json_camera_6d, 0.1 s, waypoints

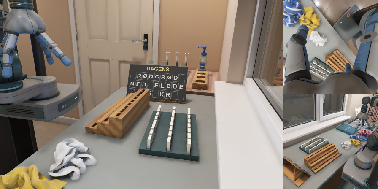R -337 -90 654, -1 94 33, 23 -32 92, 160, tips 0 -93 158, 124 0 138, 0 93 158, -124 0 138. Base. Camera 449, 1 -94 -33
{"arm": {"position": [-0.337, -0.090, 0.654], "rotation": [-0.974, -0.084, 0.212, 0.228, -0.323, 0.918], "gripper": 0.160, "thumb": [0.000, -0.093, 0.158], "index": [0.124, 0.000, 0.138], "middle": [0.000, 0.093, 0.158], "ring": [-0.124, 0.000, 0.138]}, "base": [0.000, 0.000, 0.000]}

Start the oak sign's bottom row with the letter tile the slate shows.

{"arm": {"position": [-0.331, -0.089, 0.655], "rotation": [-0.960, -0.101, 0.260, 0.279, -0.318, 0.906], "gripper": 0.148, "thumb": [0.000, -0.081, 0.158], "index": [0.123, 0.000, 0.139], "middle": [0.000, 0.081, 0.158], "ring": [-0.123, 0.000, 0.139]}, "base": [0.000, 0.000, 0.000]}
